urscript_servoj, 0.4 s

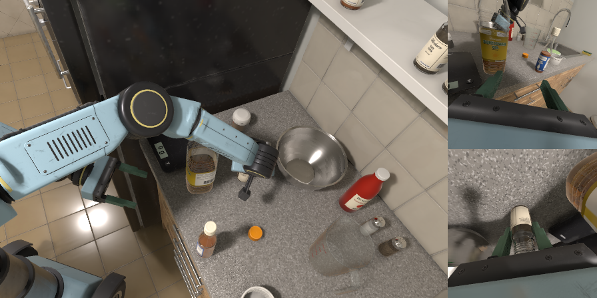R joints 90 26 130 58 95 60 -105, 470 -625 59, 42 10 -90, -21 98 1, 42. L joints 49 -15 -101 69 -33 -9 -93, 283 -364 92, 12 -97 -21, -99 -12 0, 80. Torso joints 427. Camera -10 -595 817, 57 6 -82, 28 -95 12
servoj([1.5789, 0.4573, 2.2702, 1.0182, 1.6642, 1.0551, -1.8290]) # right
rq_move(158) # right
servoj([0.8565, -0.2645, -1.7572, 1.2070, -0.5780, -0.1551, -1.6190]) # left
rq_move(70) # left
set_torso([0.427])

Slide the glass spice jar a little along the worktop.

servoj([1.5761, 0.4586, 2.2718, 1.0147, 1.6631, 1.0547, -1.8261]) # right
rq_move(125) # right
servoj([0.8577, -0.2644, -1.7574, 1.2075, -0.5775, -0.1552, -1.6187]) # left
